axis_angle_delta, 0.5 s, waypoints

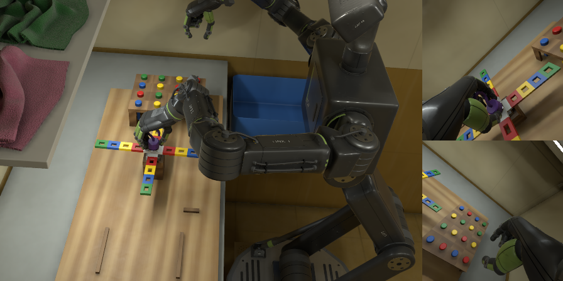R 420 -353 279, 0 0 -100, 100 0 0, 21, tips 15 21 125, 15 72 125, 6 43 74, -10 40 66, -21 39 59. L 519 3 140, 1 1 -100, -99 14 -1, 23, tips 16 -30 123, 21 -68 125, 4 -69 125, -13 -64 121, -28 -66 110. Base. Camera 388 1103 1161, -2 -74 -67, -100 -3 6

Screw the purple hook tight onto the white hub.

right position: 0.1 -0.1 0.0; thumb: 0.0 0.0 -0.1; index: 0.0 0.0 0.0; middle: 0.0 0.0 0.1; ring: 0.0 0.0 0.0; little: 0.0 0.0 0.0
left position: -0.4 0.2 -0.2; rotation: 0.00 0.04 -1.00 53.1; gripper: 0.9; thumb: 0.1 -2.1 -0.7; index: -0.1 1.3 -0.4; middle: 0.1 0.8 -0.2; ring: 0.0 0.0 0.0; little: 0.0 0.0 0.0
